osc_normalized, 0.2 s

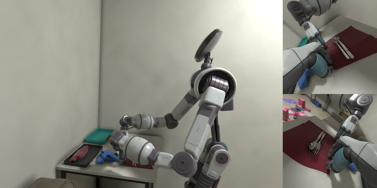R 600 -11 19, 0 1 -100, -11 99 1, 18, tips 22 41 152, 30 80 154, 6 80 154. L 580 151 18, 1 -4 -100, -15 99 -4, 10, tips 22 -47 150, 30 -76 153, 6 -80 153. Base. Camera 266 1400 704, 16 -98 -14, -98 -17 6

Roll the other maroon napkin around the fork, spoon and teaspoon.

[0.002, 0.003, -0.001, 0.000, 0.000, 0.000, 0.60, -0.003, 0.028, -0.004, 0.000, -0.014, -0.005, 0.000, -0.009, -0.005, 0.000, 0.000, 0.000, 0.000, 0.000, 0.000, 0.57, 0.000, -0.023, -0.006, 0.000, -0.003, 0.001, 0.000, 0.000, 0.000, 0.000, 0.000, 0.000]
